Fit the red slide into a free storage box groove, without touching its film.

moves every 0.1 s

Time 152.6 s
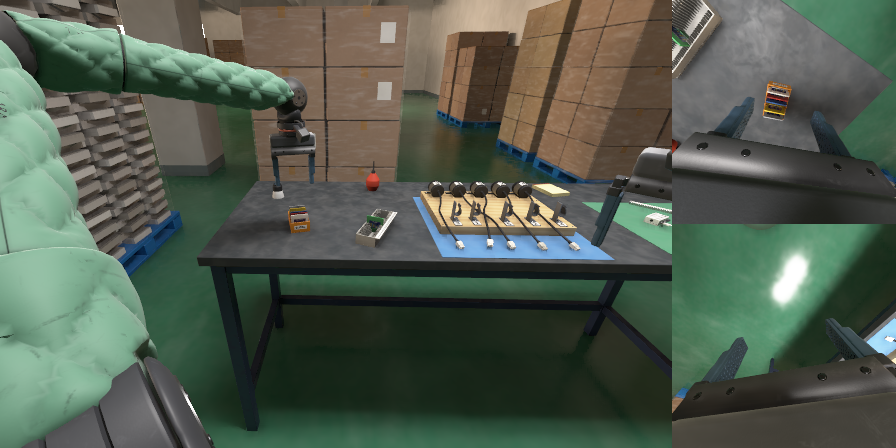C527 R601555332500600500432500573110e668551239 L472571450500600500403500478080e384493361

hold
hold
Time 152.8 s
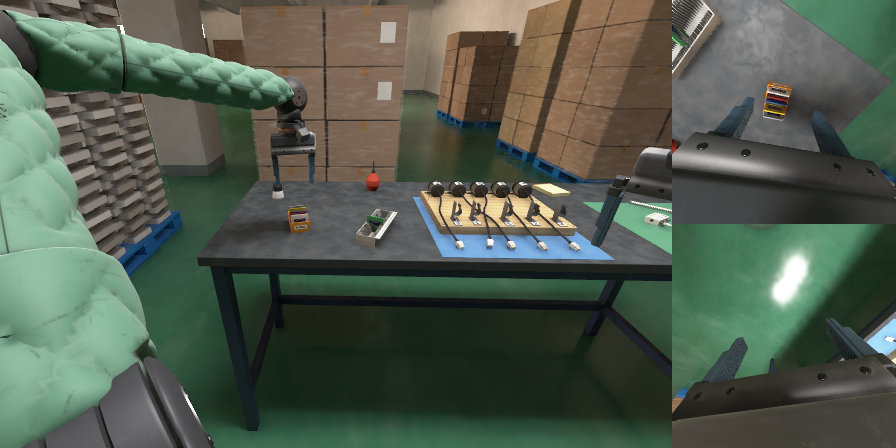C527 R601555332500600500432500573110e668551238 L472571450500600500403500478080e384493361

hold
L499498498
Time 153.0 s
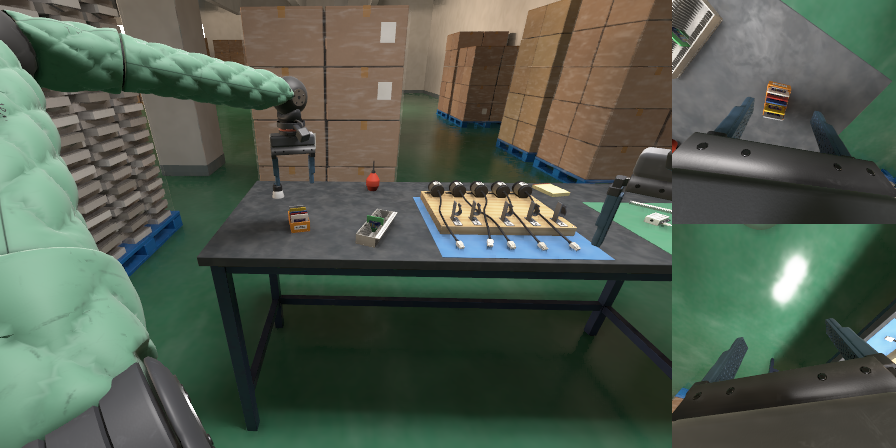C527 R601555332500600500432500573110e668551238 L472571450500600500403500478080e384493361

hold
hold
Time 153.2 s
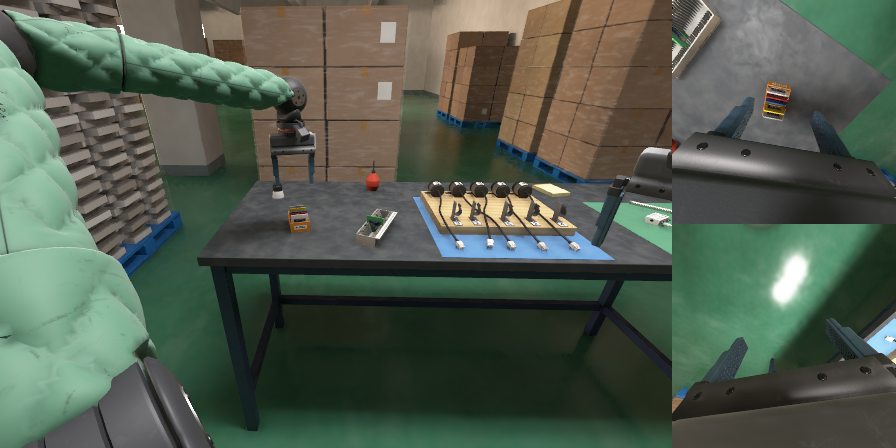C527 R601555332500600500432500573110e668551238 L472571450500600499403500478080e383493361

hold
L500498498
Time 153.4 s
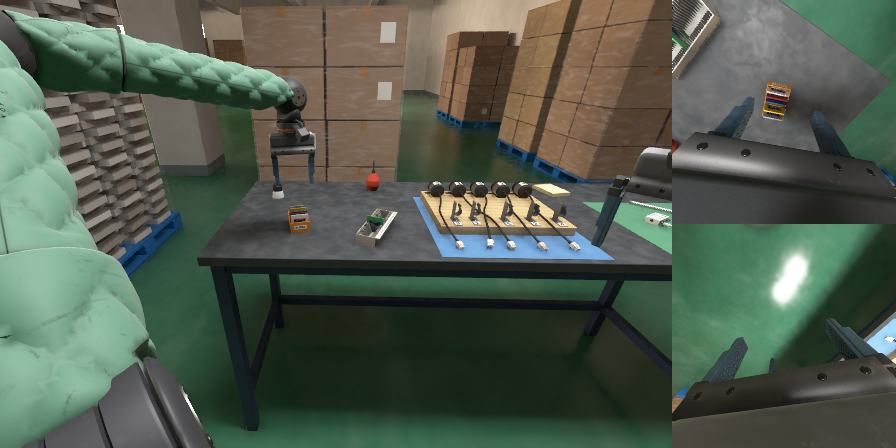C527 R601555332500600500432500573110e668551238 L472571450500600499403500478080e383493361

hold
hold
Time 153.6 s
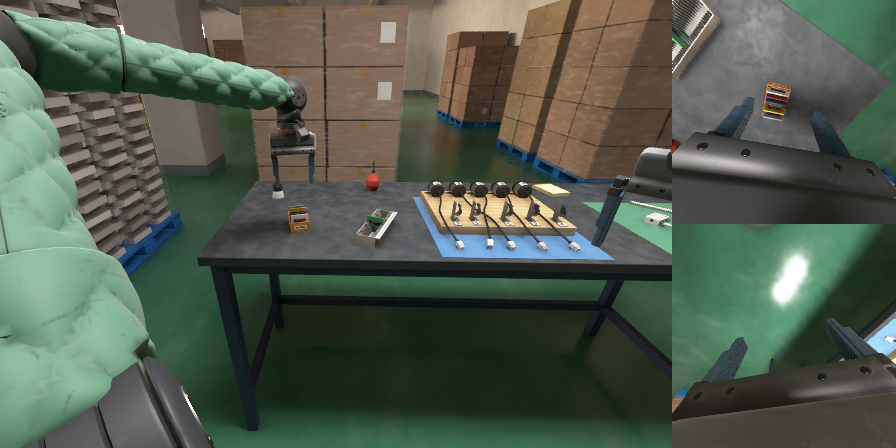C527 R601555332500600500432500573110e668551238 L472571450500600499403500478080e383493361

done
